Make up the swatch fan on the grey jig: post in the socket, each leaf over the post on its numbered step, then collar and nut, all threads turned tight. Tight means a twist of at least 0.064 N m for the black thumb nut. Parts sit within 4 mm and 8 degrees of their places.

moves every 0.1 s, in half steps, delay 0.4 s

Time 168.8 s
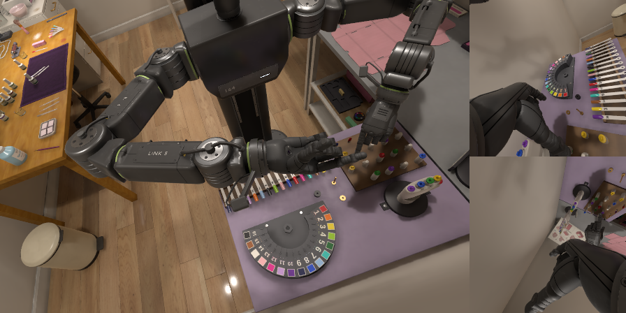C559 R519581290573437475568570521061t513489603i513589604m505537563r492534555l482532550e402597318 L556649338500600500553500585060t513511603i513412604m505464563r491466555l482468550e605612422

R333678509665562487500e417536565
R328666542656562488500e417524576
R332646568648564488500e416512584
R339618587635564489500e424502588
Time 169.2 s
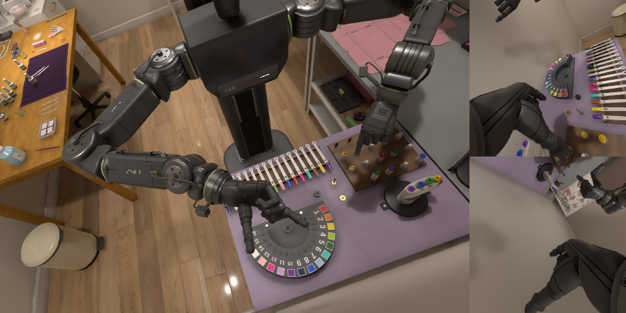C559 R492605269541496409590520539061t513489603i513589604m505537563r492534555l482532550e387608325 L556649338500600500553500585060t513511603i513412604m505464563r491466555l482468550e605612422

R354590595620564492500e435492584
R375562594602558495500e449488576
R399540586585548497500
R426524570564538500500
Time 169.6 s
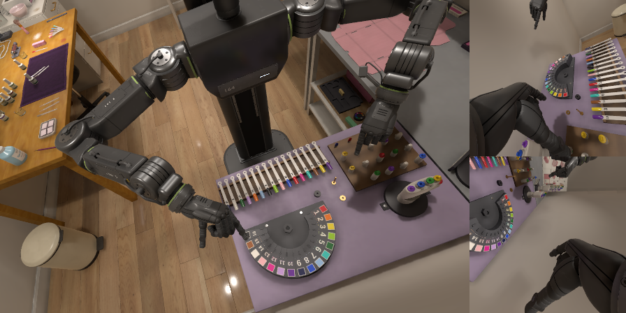C559 R462636276512574433599489506061t513489603i513589604m505537563r492534555l482532550e371613338 L556649338500600500553500585060t513511603i513412604m505464563r491466555l482468550e605611422

R450512551545526501500
R474506530525516500500
hold
R497500505504502501500
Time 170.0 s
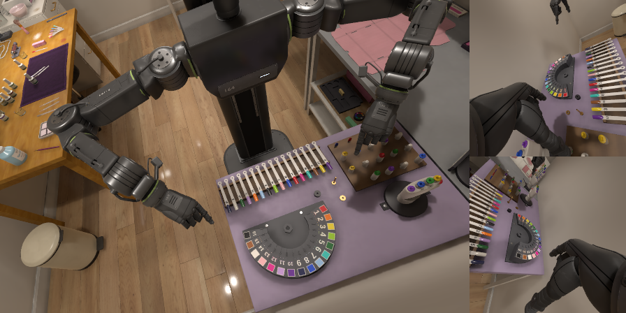C559 R439648295501599489593495465061t513489603i513589604m505537563r492534555l482532550e360611354 L556649338500600500553500585060t513511603i513412604m505464563r491466555l482468550e605612422

hold
hold
hold
hold
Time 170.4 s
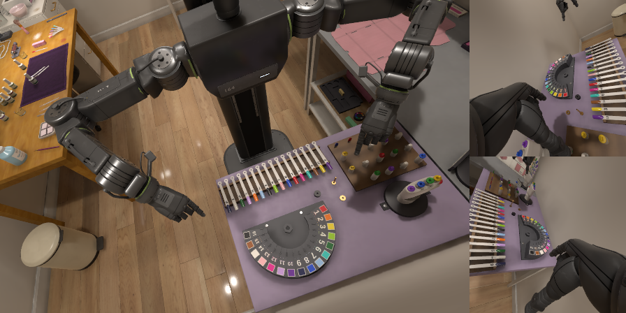C559 R435649299500600500591500458061t513489603i513589604m505537563r492534555l482532550e359610357 L556649338500600500553500585060t513511603i513412604m505464563r491466555l482468550e605612422

hold
R500498502
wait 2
R499498504t500505501i500496501 L496508499t500499501i500502501
Rt500509500i500491499 L491518496498502501500t500491502i500509502m500500499l501500499
Rt500511496i500488494 L482538489498504501500t500498501i500502501l501500500
Rt500513489i500486487 L475558483495506503500t500495501i500504499
Rt500512487i500489488 L465584476495508503500t500494497i500508491
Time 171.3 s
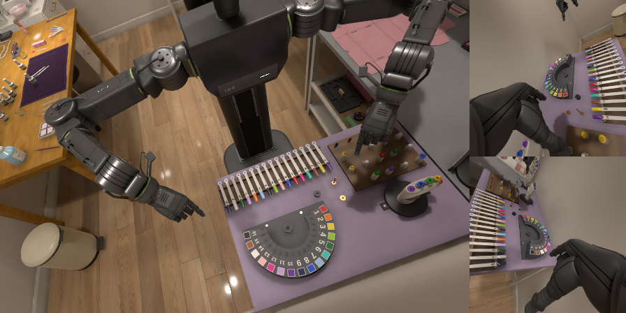C559 R435649299500600500591500458061t513489603i513589604m505537563r492534555l482532550e359610357 L556649338500600500553500585060t513511603i513412604m505464563r491466555l482468550e605612422

Rt500511491i500490493 L458602471495508505500t500491493i500511488
Rt501511495i501490498 L451614467493510504500i500510487
Rt501510498i501489500 L453616467493510504500i500509493
Rt501510499i501495500 L461606475493508502500t503503492i501510497m500500501
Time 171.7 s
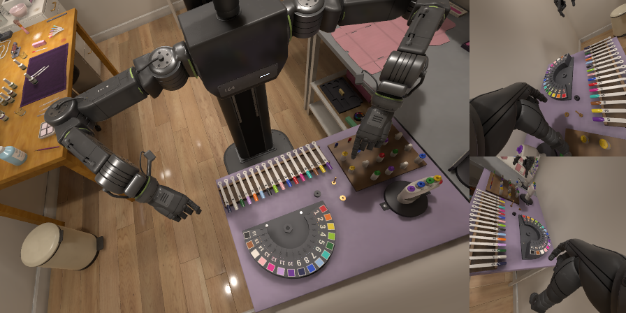C559 R435649299500600500591500458040t513503600i513573598m505537563r492534555l482532550e359610357 L554655336499600499554501584053t513506604i513418606m505464562r491466555l482468550e605614420

Rt500505500i500498500 L474592487495504503500i501511500
Rt500501499i501495498m500500499r500500499l501500499 L487566495t499500489i501510500e490524481
Rt499495500i500498500m501500500r499500500 L496544501t500492493i501505500
Rt500500501r500500501 L500522502t501489496i501504500
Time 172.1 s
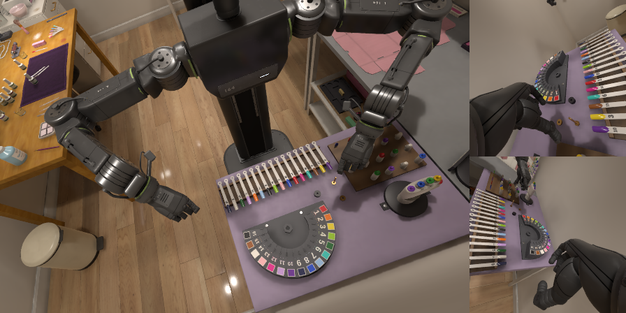C559 R435649299500600500591500458019t514517590i514560592m505537563r492534555l482532550e359610357 L546674330496600496559506581031t511492605i513433592m505463562r491466555l482468550e604622411

Rt501505499i501495499m500500499r500500499 Lt501489498i500502500
Rt502516494i503486493m500500497r500500498l500500498 Lt501490499
Rt501502500i500501500m499500500r500500501l500500501 Lt501492499i500502499
Rt500497502r500500501l500500501 Lt500495498i501509496m500500498r500500499l500499499
